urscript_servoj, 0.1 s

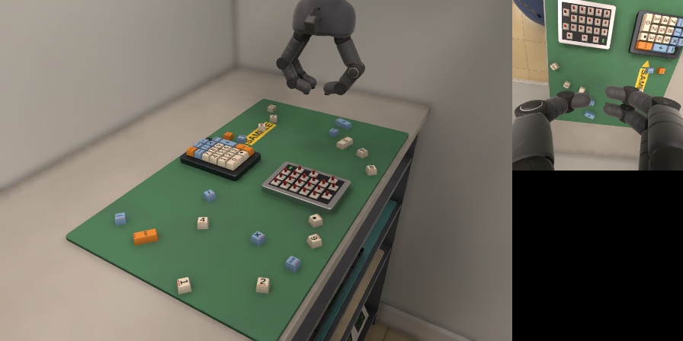R joints 112 35 -117 99 -73 16 119, 797 -220 138, -1 1 -100, 84 54 0, 20, tips 0 -22 159, 15 20 160, -15 20 160. Torso joints 695. Base. Camera 194 257 458, 73 -41 -55, -49 -87 -1
servoj([1.9588, 0.6183, -2.0463, 1.7353, -1.2786, 0.2713, 2.0821])
rq_move(222)
set_thumb([0.000, -0.022, 0.159])
set_index([0.015, 0.020, 0.160])
set_middle([-0.015, 0.020, 0.160])
set_torso([0.695])
set_base([0.000, 0.000, 0.0000])

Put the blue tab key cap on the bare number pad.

servoj([1.9597, 0.6384, -2.0529, 1.7076, -1.2951, 0.2739, 2.0837])
set_thumb([0.000, -0.022, 0.158])
set_index([0.015, 0.021, 0.160])
set_middle([-0.015, 0.021, 0.160])
set_base([0.000, 0.000, 0.0002])
